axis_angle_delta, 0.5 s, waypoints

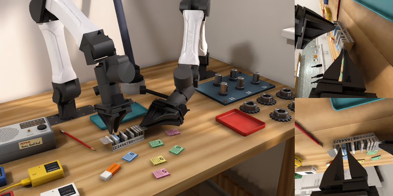R 301 -246 844, 31 1 -95, -3 100 0, 13. L 312 -145 832, 26 -88 -40, -10 39 -92, 6. Camera 1063 -596 1347, -76 48 -44, 54 84 -3

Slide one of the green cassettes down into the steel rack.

right position: 1.7 1.9 2.0; rotation: 0.26 0.22 -0.94 19.5; gripper: 3.8
left position: 0.0 0.1 0.1; rotation: -0.31 0.95 0.07 0.3; gripper: 0.3
